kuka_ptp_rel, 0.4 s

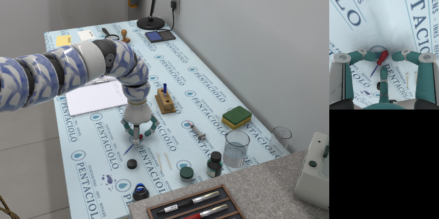R joints -28 7 -17 16 -32 -29 81, 463 265 13, 0 0 -100, 78 -62 0, 37, tips 0 -27 133, 23 13 133, -23 13 133. Torso joints 800. Camera 484 -490 723, 7 79 -62, 100 -8 0

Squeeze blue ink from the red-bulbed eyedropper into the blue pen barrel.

PTP_REL {A1 0.60, A2 0.30, A3 0.33, A4 -0.88, A5 0.72, A6 0.75, A7 -0.91}
GRIP(37.2)
